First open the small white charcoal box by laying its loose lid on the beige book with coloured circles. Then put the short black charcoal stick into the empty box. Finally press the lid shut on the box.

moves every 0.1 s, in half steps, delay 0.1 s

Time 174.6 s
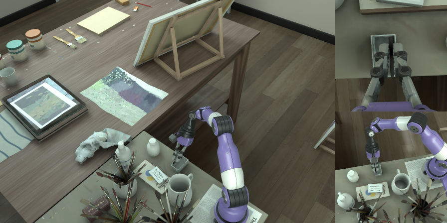C546 R503775442464585461425499566005

R503528497
R502522500500500498510
R500514500500500500503
hold
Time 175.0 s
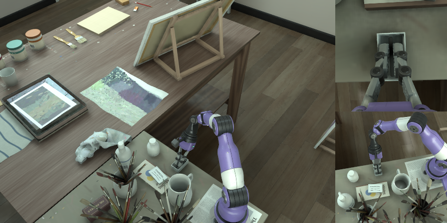C546 R504781441465585460425500566005

hold
hold
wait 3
R500500500500500500492
hold
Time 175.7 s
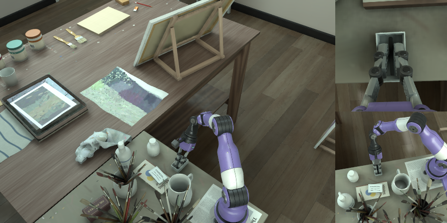C546 R504781441465585460425500566008

hold
hold
hold
hold
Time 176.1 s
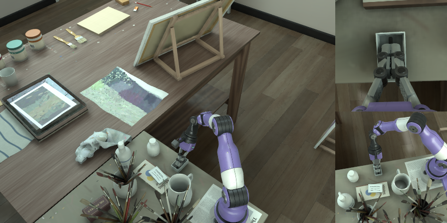C546 R504781441465585460425500566000

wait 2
R500478500
R495458497500502500500
R474456483498510500500
R448464466497518503540
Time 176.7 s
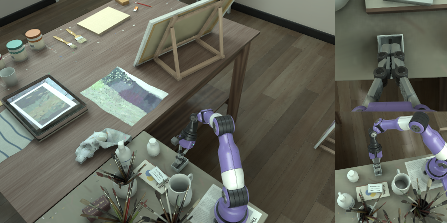C546 R502774439463585461427500569000

R434484461497520503540
R435502463497520503540
R447510473497514503540
R466508485498508502540
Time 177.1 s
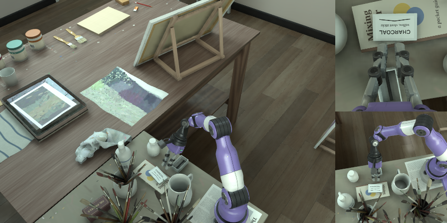C546 R488773432457583465437500578033

R482506494500502502540
R493502497500500502531
hold
hold
